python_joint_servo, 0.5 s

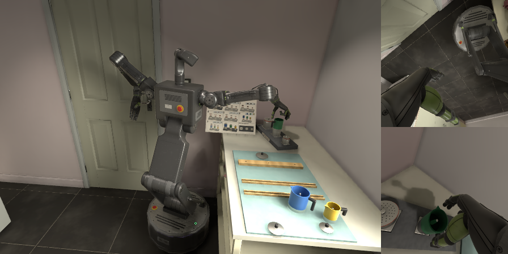R joints -14 105 2 93 67 -71 87, 414 -620 175, 0 1 -100, 31 -95 -1, 82, tips 15 -2 125, 24 95 125, 7 96 125, -10 40 66, -21 39 59. L joints 16 133 -61 138 116 -70 31, 25 379 162, -88 -37 -30, -21 -25 94, 96, tips 15 12 123, 21 -106 124, 4 -106 125, -13 -107 122, -28 -104 102. Torso joints 458. Base. Camera -1232 -644 785, 83 37 -42, 42 -91 2
right.servo_j([-0.239, 1.835, 0.029, 1.628, 1.163, -1.239, 1.514])
right.gripper.move(0.082)
right.move_thumb(0.015, -0.002, 0.125)
right.move_index(0.024, 0.095, 0.125)
right.move_middle(0.007, 0.096, 0.125)
right.move_ring(-0.010, 0.040, 0.066)
right.move_little(-0.021, 0.039, 0.059)
left.servo_j([0.278, 2.325, -1.057, 2.411, 2.018, -1.223, 0.546])
left.gripper.move(0.096)
left.move_thumb(0.015, 0.012, 0.123)
left.move_index(0.021, -0.106, 0.124)
left.move_middle(0.004, -0.106, 0.125)
left.move_ring(-0.013, -0.107, 0.122)
left.move_little(-0.028, -0.104, 0.102)
torso.move(0.458)
base.move(0.000, 0.000, 0.000)

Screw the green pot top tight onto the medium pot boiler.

right.servo_j([0.263, 1.854, -0.519, 1.605, 1.460, -0.770, 0.662])
right.move_ring(-0.010, 0.040, 0.065)
left.servo_j([0.279, 2.326, -1.056, 2.412, 2.018, -1.224, 0.547])
